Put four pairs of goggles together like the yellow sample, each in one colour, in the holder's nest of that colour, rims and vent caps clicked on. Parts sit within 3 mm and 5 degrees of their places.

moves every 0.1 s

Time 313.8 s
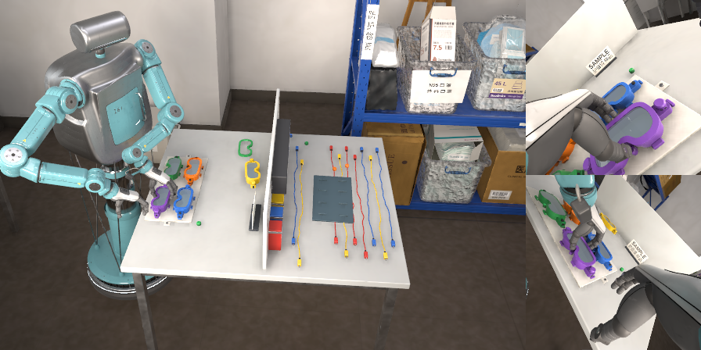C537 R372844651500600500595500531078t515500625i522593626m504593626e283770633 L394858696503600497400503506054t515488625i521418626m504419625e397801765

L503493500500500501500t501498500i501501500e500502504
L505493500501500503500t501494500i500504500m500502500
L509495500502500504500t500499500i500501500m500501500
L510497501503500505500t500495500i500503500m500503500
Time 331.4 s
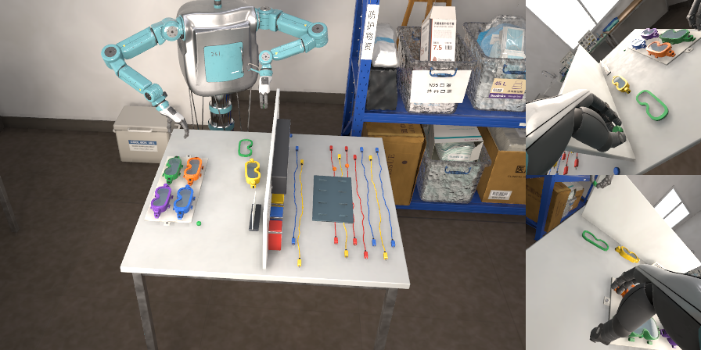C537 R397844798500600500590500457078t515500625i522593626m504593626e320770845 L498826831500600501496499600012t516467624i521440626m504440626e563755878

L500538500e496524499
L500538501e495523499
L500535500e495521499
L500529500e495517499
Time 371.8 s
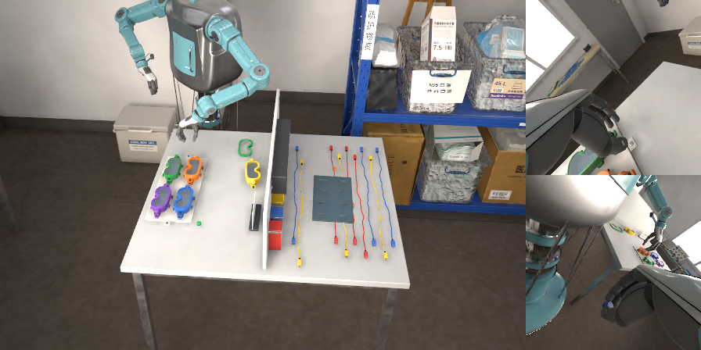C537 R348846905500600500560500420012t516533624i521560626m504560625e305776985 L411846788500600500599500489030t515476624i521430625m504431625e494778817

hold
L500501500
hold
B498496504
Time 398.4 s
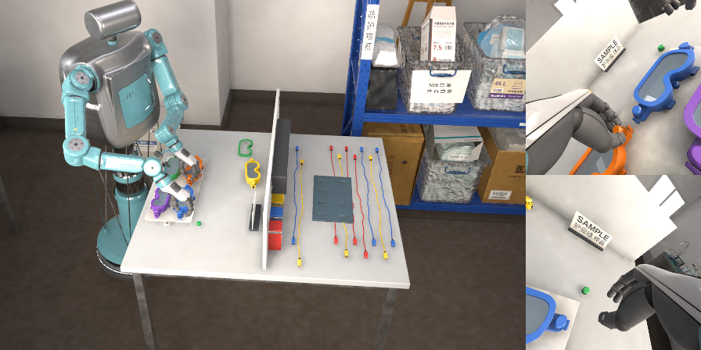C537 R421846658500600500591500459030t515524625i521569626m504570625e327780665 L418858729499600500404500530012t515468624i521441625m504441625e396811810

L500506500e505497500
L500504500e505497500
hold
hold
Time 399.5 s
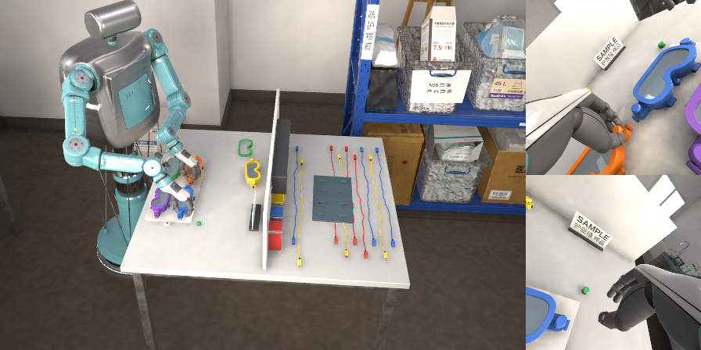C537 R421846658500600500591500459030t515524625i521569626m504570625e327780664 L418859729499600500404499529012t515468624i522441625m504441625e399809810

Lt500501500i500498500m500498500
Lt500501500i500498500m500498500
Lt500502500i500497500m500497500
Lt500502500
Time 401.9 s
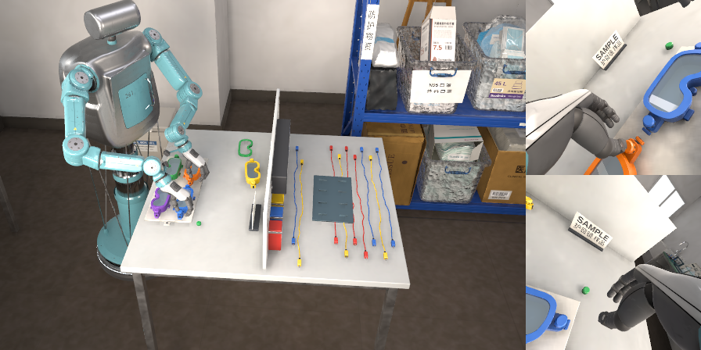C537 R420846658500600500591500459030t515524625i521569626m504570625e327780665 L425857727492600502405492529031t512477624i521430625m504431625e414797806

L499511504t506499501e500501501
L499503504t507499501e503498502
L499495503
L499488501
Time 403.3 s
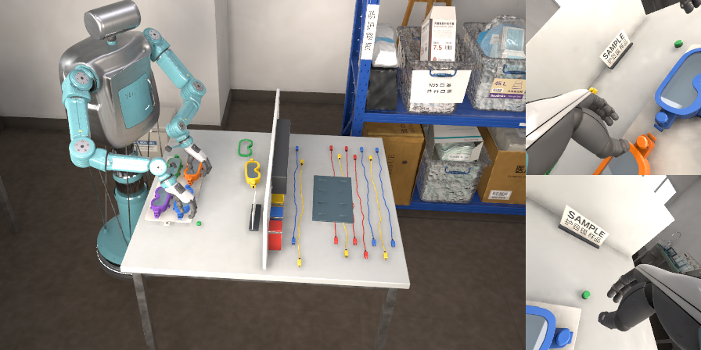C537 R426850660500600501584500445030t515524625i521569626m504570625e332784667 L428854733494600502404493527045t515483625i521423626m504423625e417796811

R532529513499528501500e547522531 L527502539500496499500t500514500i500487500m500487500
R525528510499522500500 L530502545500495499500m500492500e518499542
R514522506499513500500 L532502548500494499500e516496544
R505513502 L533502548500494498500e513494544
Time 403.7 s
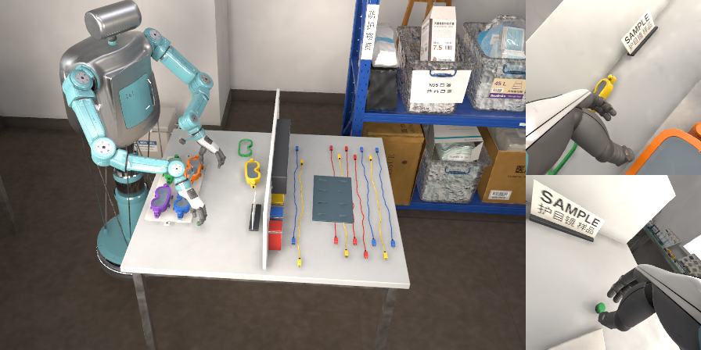C537 R434860663499600500566501425030t515524625i521569626m504570625e347791678 L441854752495600501402495520066t515494625i521413626m504413625e424796827

L532503548500495499500e510494543
L533502548500495499500e508493543
L533502548500495499500e506492542
L532502548500495499500e504490540
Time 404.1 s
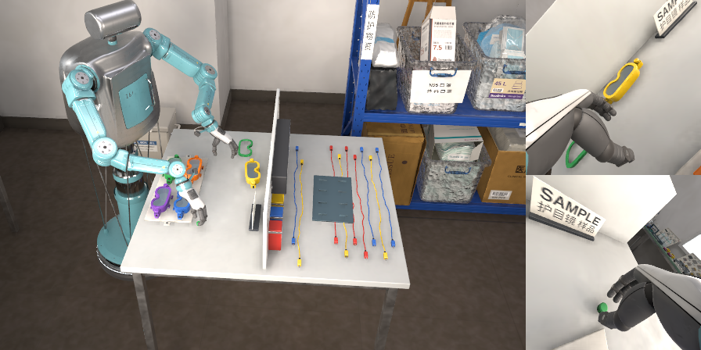C537 R434861663500600500566500425030t515524625i521569626m504570625e348791679 L455856772497600501401497513067t515494625i521412626m504413625e428793845

L532502548500494499500e502489538
L533502548500494498500e500488536
L533503547500495498500e498488533
L530504544500495499500e497489529
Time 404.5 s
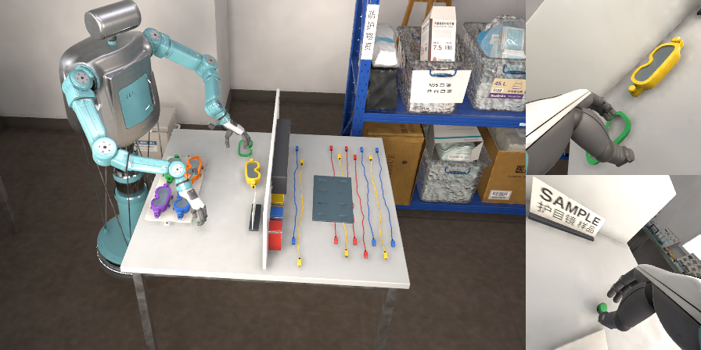C537 R434861663500600500566500425030t515524625i521569626m504570625e348791679 L469856792499600500400499505067t515494625i521412626m504413625e428788861

L526507539500495499500e497492523
R500501500500501500500 L518511526
L510513514
L504509506
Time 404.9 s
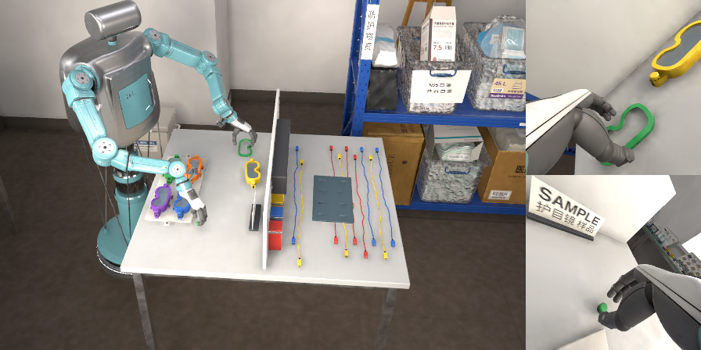C537 R435861663500600500565500424030t515524625i521569626m504570625e348791679 L475861802500600500400500502067t515494625i521412626m504412625e427786867

hold
L500501500500499500500
hold
hold
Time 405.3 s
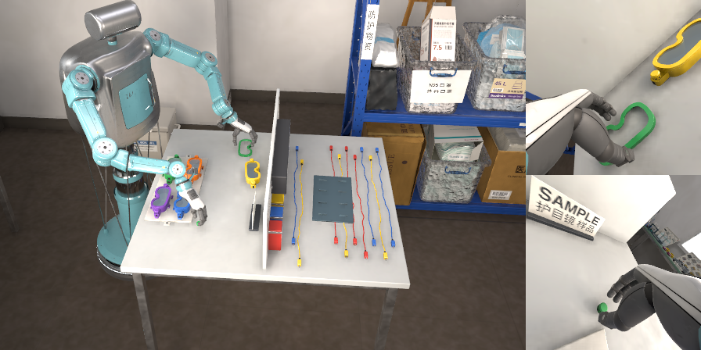C537 R434861663500600500565500424030t515524625i521569626m504570625e348791679 L475861802500600500400500501067t515494625i521412626m504412625e426787867

hold
R501503500500499500500 L500503500
R501506501 L499506500500500499500
R501508501 L499508500
R500508500t500504500i500495500m500497500 L500508500t500498500i500502500m500503500
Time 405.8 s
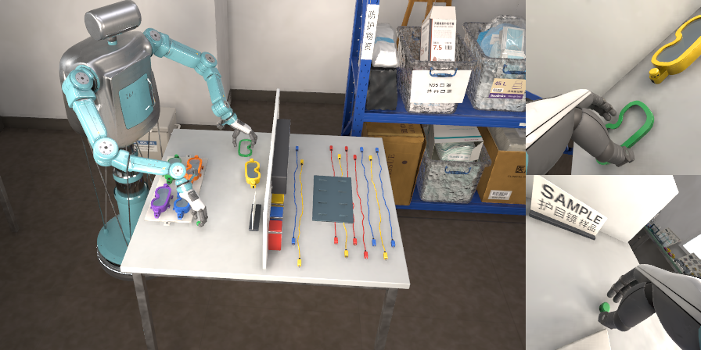C537 R435863664500600500566500425030t515524625i521569626m504570625e348792680 L475863802500600500400500501067t515494625i521412626m504412625e426788866

R500508500t500506500i500493500m500495500 L501508500t500496500i500504500m500505500
R500507500t500506500i500493500m500495500 L500507500i500504500m500505500
R500504500t500505500i500493500m500495500 Lt500496500i500505500m500505500
Rt500505500i500493500m500495500 Lt500497500i500505500m500505500
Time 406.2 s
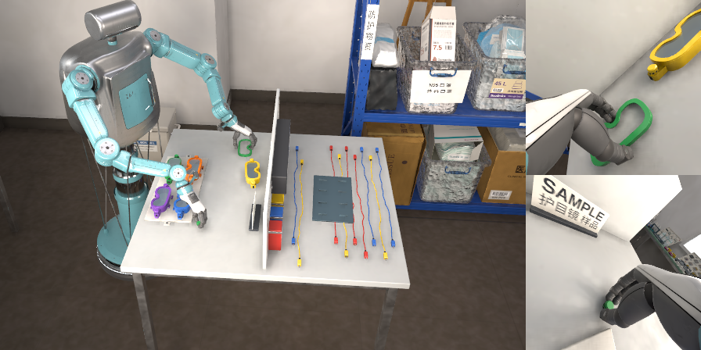C537 R435865664500600500566500425017t516531625i521561626m504564625e349793681 L475866802501600500400501501058t515491625i521417626m504418626e426789865

Rt499505500i500493499m500495500 Lt500496500i500505500m500505500
Rt500500499i500498499m500495500 Lt500500499i500501500m500501500
Rt500500499m500495500 Lt500495500i500502500
Rt501506499i500495499m500500499 Lt500491499i500504499m500501499
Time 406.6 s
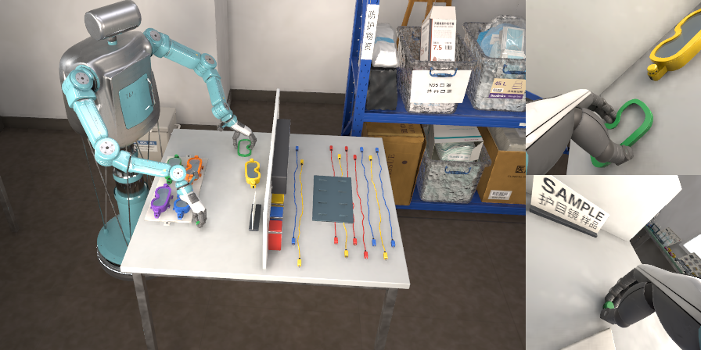C537 R435865664500600500566500425013t515530625i521559626m504558626e349793681 L475866802501600500400501501056t515491624i521419626m504420626e426789865

Rt501511498i500493498m500500499 Lt500492500
Lt500491500i500505500m500504500
Rt500509498m500498499 Lm500505500
Li500505500
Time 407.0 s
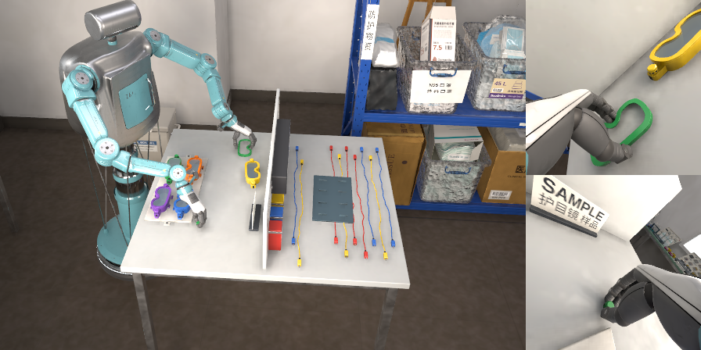C537 R435865664500600500566500425011t515532625i522558626m504560625e349793681 L475866802501600500400501501053t515489625i521420626m505420626e426789865

Ri499493498
R500494501 L499494499500502500500
R499483502500499500500t501509498 L496484498500506500500
R494473511500497499500 L490478495500516500500
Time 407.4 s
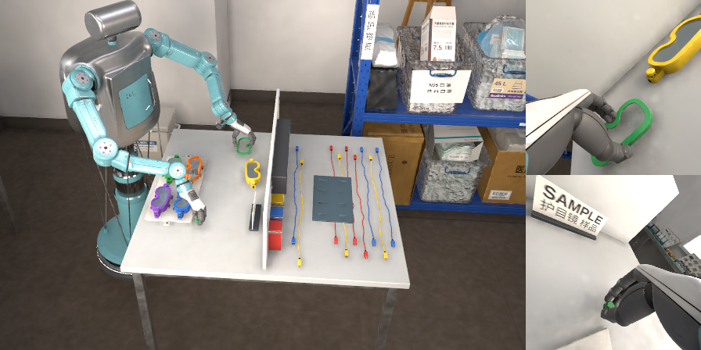C537 R434861664500600500567500425011t515532625i521558626m504560625e348792680 L474862801501600500400501507053t515489625i520420625m505421626e426788867

R485470526500494500500t501510497 L483481492500528500500
R476476540500490500500m501497499 L477487489500537500500e501480521
R471487549500488500500i499492497 L474492488500541501500e502479518
R469496553501487500500 L474494488500542501500e503480513
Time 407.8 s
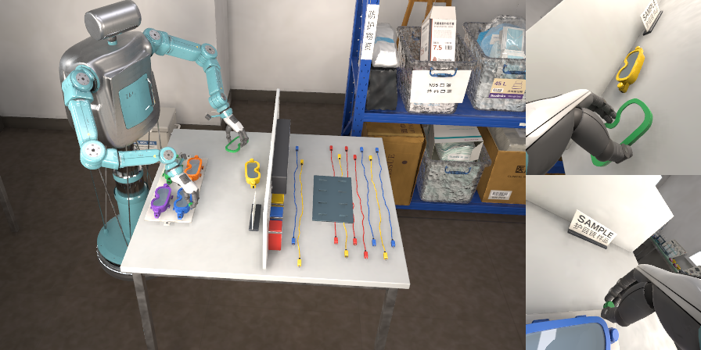C537 R424853681501600499576499436011t515532625i521557626m504560625e338791674 L464857797500600500418500557053t515489625i520420625m505421626e426780875

R469498555501487501500 L474494488500542501500e505480508
R468498556501486501500 L474494488499543500500e509478502
R468498555500486500500 L473494488499543501500
R470498551500487500500e490506502 L475495489500540501500
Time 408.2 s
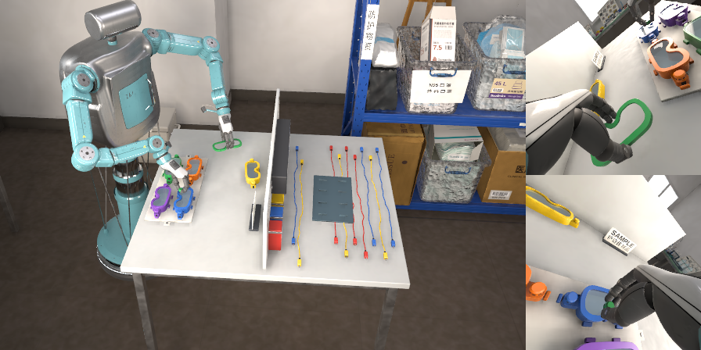C537 R411852704501600500588499452011t514532625i521557626m504560625e330794674 L453854792500600500465500594053t515489625i520420625m505421626e430771876

R474498546501489500500e494505503 L479495489500535500500
R476498542501490501500 L481496490500532500500
R477500540500491501500 L481495491500533500500
R477502539500491500500 L479495490500535500500
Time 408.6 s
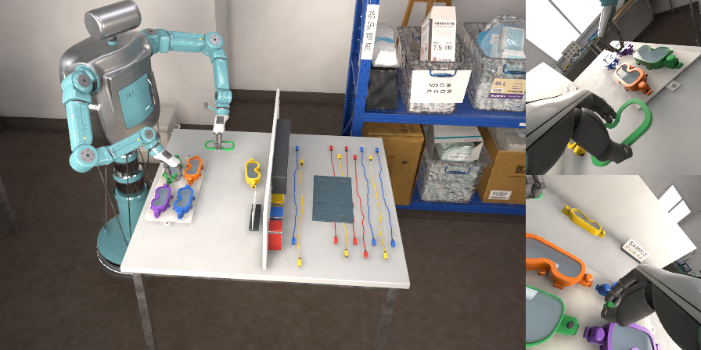C537 R401851721500600500593500464011t514532625i521557626m504560625e328797676 L445852788501600500512500599053t515489625i520420625m505421626e435763869

R481505534501492500500 L477495489500537501500
R487510524501494500500 L475494488500540501500
R492512513500497500500t502511497i500493498m500497499 L474494487500542500500
R497509505 L473494487500542500500e508505468
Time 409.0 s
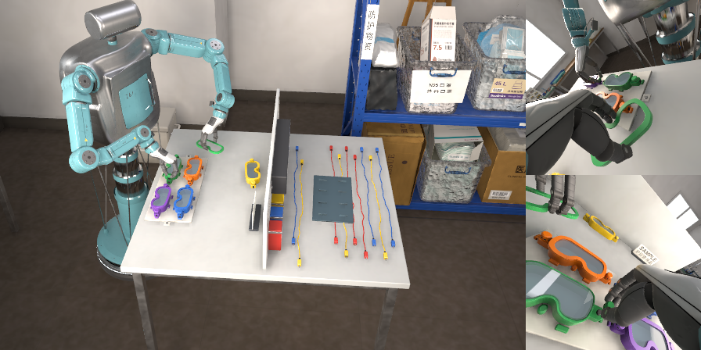C537 R396855730501600500596499471011t515532625i522557626m504560625e326801679 L434850783500600500564500577053t515489625i520420625m505421626e437768862

R499505501 L473494487500542500500e508503464
L474494488500543500500e507502461
L475494488500542500500e505502459
L476495489500539500500e503501460
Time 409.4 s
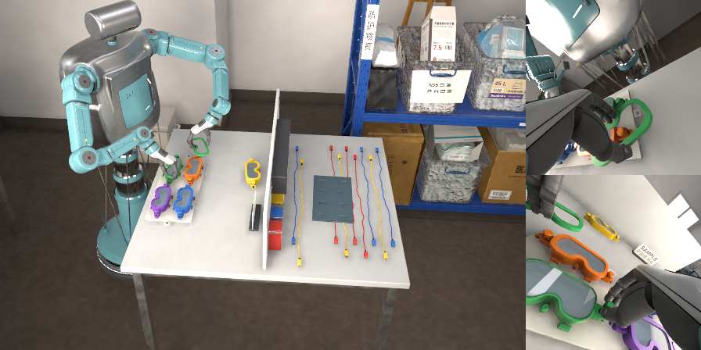C537 R396856730501600500596499471011t515532625i522557626m504560625e326802680 L424847778500600499596500527053t515489625i520420625m505421626e440769846

L479496490500533500500e501500464
L485497493500524500500
L491497496500515500500
L496499498501507500500
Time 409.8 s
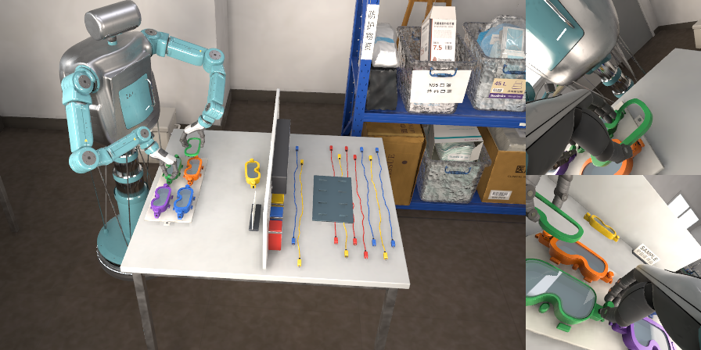C537 R396856730501600500596499471011t515532625i522557626m504560625e326802680 L418846775500600499600500496053t515489625i520420625m505421626e440769835

hold
hold
hold
hold
R498502502500499501500
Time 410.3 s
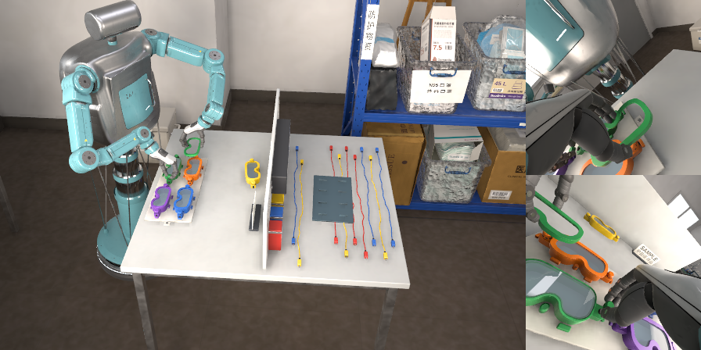C537 R396856730501600500596499471011t515532625i522557626m504560625e326802680 L418846775500600500600500495053t515489625i520420625m505421626e440769834

R495505504
R496506504
R498506501e500499500
R500506500
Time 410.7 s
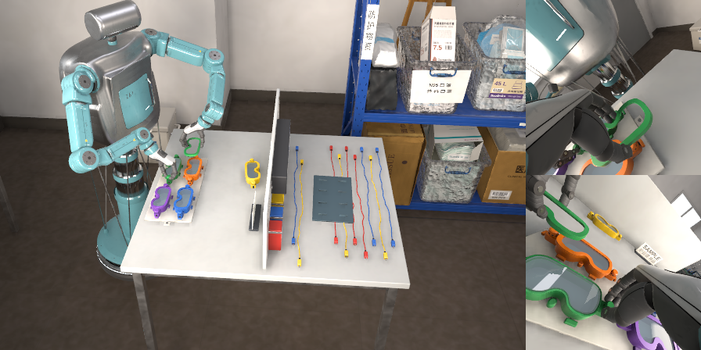C537 R395858732500600500596500472011t515532625i522557626m504560625e326802680 L418846775500600500600500495053t515489625i520420625m505421626e440769834

R501505499
R500503500
hold
hold
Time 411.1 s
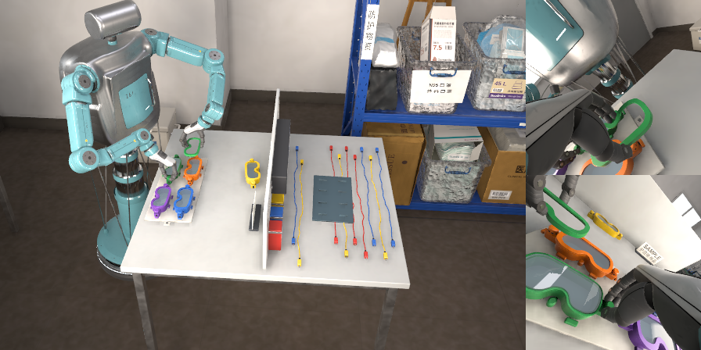C537 R395859731500600500596500472011t515532625i522557626m504560625e326802680 L418846775500600500600500495053t515489625i520420625m505421626e440769834

Rt503510497
hold
hold
Rt500505499i499496499m500499499
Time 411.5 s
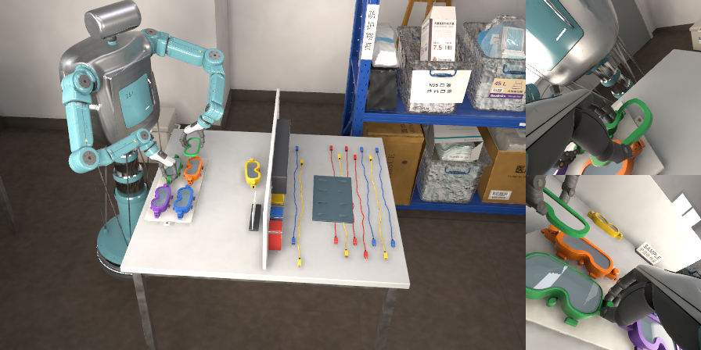C537 R395859731500600500596500472011t516533625i522558626m504559625e326802680 L418846775500600500600500495053t515489625i520420625m505421626e440769834

Rt499500500i500499500m500501500
Rt499499500i500501500
Rt500499500i500501500m500502500
Rt500498500i500502500m500503500
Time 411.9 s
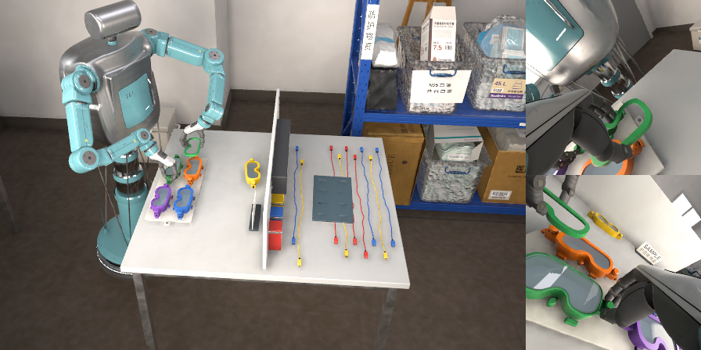C537 R395859731500600500596500472015t515530625i522560627m504561625e326802680 L418846775500600500600500495053t515489625i520420625m505421626e440769834

Rt500497500i500503500m500503500
Ri500503499 Lt501491499i501505499m499504499
Rt500499500i500505499
Rt500501499i499503499
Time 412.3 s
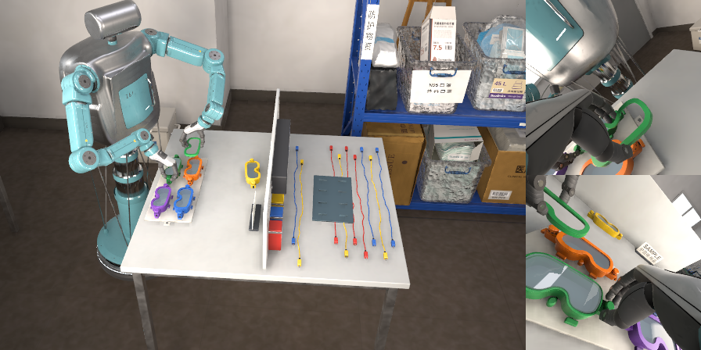C537 R395859731500600500596500472020t515528625i522564626m504564625e326802680 L418846775500600500600500495053t515489624i521421625m504421625e440769834

hold
Rt500501500
R500499500i500499500
R500497500t500495500i500505500m500506500
R500494500
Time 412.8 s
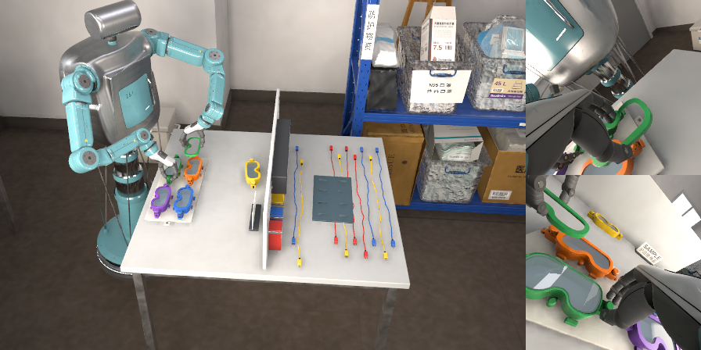C537 R395859731500600500596500472022t515528625i521565625m504565625e326802680 L418846775500600500600500495053t516489624i521421625m504421625e440769834

R503492499501500501500
R509492496501500502500
R513494493501500504500
R516498491501500505500
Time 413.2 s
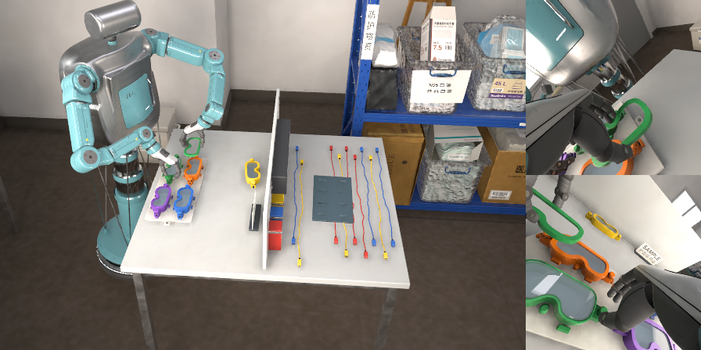C537 R398856730497600502596503472030t515524624i521569625m504570625e328801679 L418846775500600500600500495053t516489624i521421625m504421625e440769834

R513502493500500505500
R507506496
R501508500
R499509500
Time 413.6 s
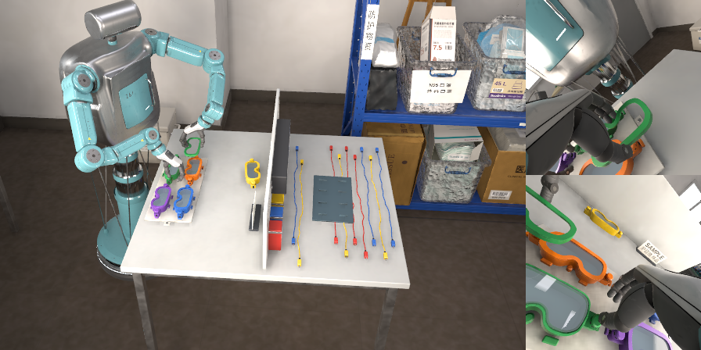C537 R401857728493600502596507472030t515524624i521569625m504570625e331800680 L418846775500600500600500495053t516489624i521421625m504421625e440769834

R499513500
R498516499500500500500
R497517499
Rt502502501
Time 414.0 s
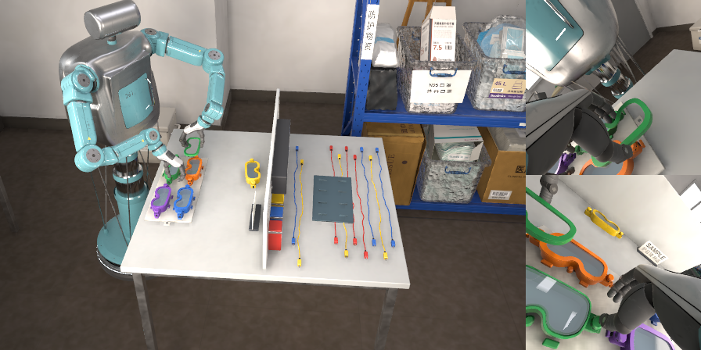C537 R402857729493600503596508472032t513522624i521569625m504570625e331800680 L418846775500600500600500495053t516489624i521421625m504421625e440769834

R496513499
R496506499t503503501
R496498499t503503501e499498497
R497491499
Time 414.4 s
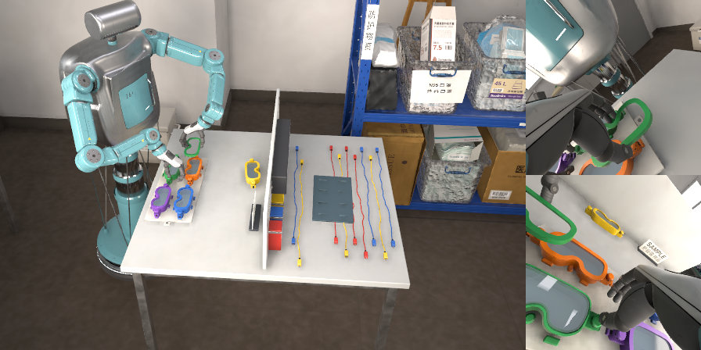C537 R401857728491600503596509472029t515525624i521569625m504570625e332800679 L418846775500600500600500495053t516489624i521421625m504421625e440769834

R499488500
R500492500t499499500
hold
hold
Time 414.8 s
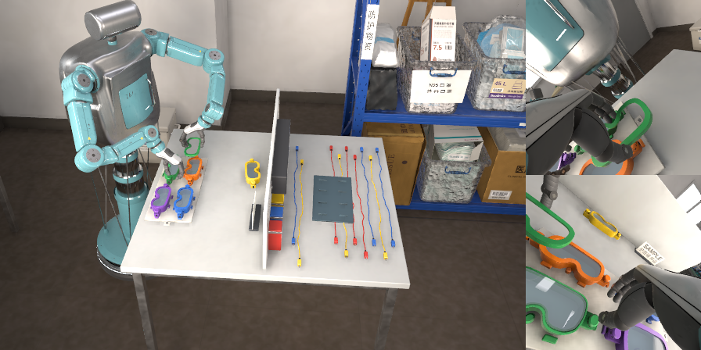C537 R401854728493600502596507472030t515525625i521569625m504570625e332799678 L418846775500600500600500495053t516489624i521421625m504421625e440769834

hold
Lt499492500i501504500
hold
hold
R495497492500498499500 L492501492500500501500t500488499i501505500
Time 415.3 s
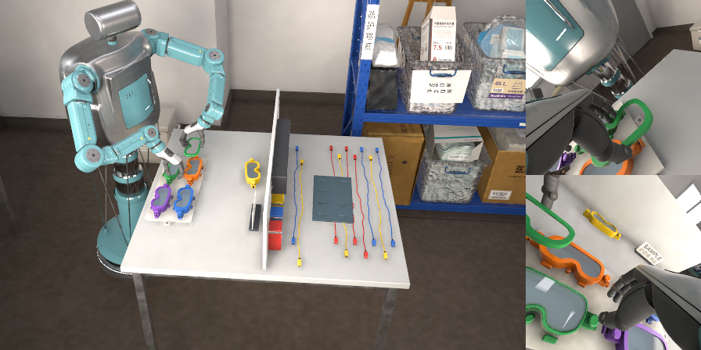C537 R401854728493600502596507472030t515524625i521569625m504570625e332799678 L418846775500600500600500495054t515490625i521421625m504421625e440769834

R489494483500495498500 L483502482500500502500t501488499i501506500
R482491471500492498500 L474504470500500503500m499504499
R478489464500490497500 L468505463500500504500m499505499
R477488462499489497500 L465507461500500505500e485513461
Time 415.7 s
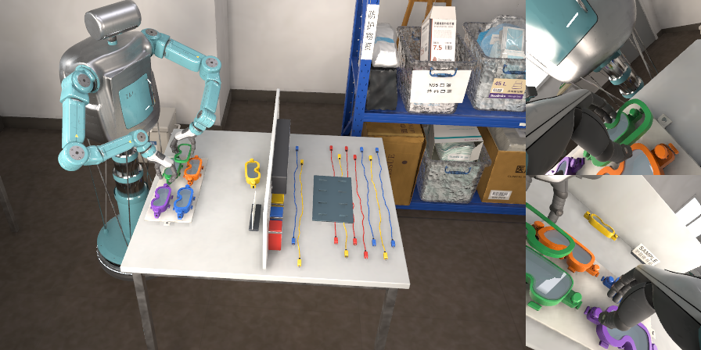C537 R393850716497600501599503484030t515524625i521569625m504570625e320790669 L406848762494600500600506495053t515489624i521421626m504421625e437773824

R479489465499489497500 L467510464500500505500e483513463
R484491473500492497500 L477513475e485513473
R489494482500495498500 L487515486500500502500e488512484
R494497491 L496511495
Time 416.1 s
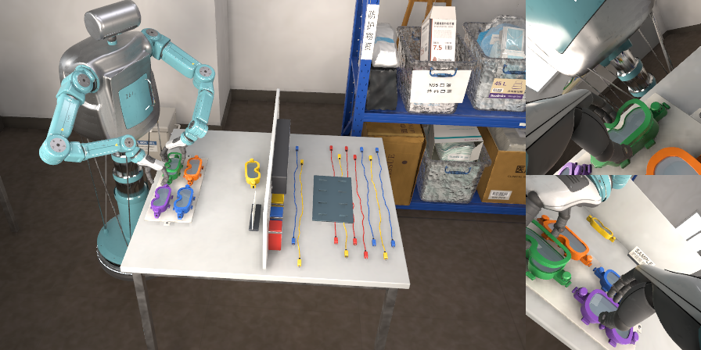C537 R387846706500600500600500494030t515524625i521569625m504570625e308778663 L397853753490599501599510495053t515489624i521421626m504421625e430779812

R498499497 L499507499
hold
L500501500
hold
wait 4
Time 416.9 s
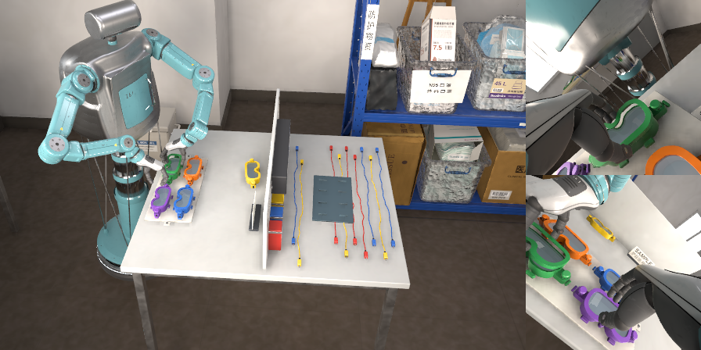C537 R387846705500600500600500494030t515524625i521569625m504570625e307777662 L397854753490599501599510495053t515489624i521421626m504421625e430780811

L500502500500501500500
L500504499500502500500
L500505499
L500504499
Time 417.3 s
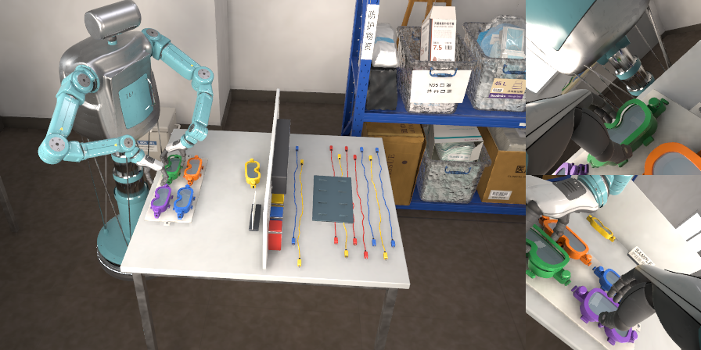C537 R387846705500600500600500494030t515524625i521569625m504570625e307777662 L398856753490599501599510494053t515489624i521421626m504421625e429780810

L500503500
hold
L498501501
L496501501500500499500
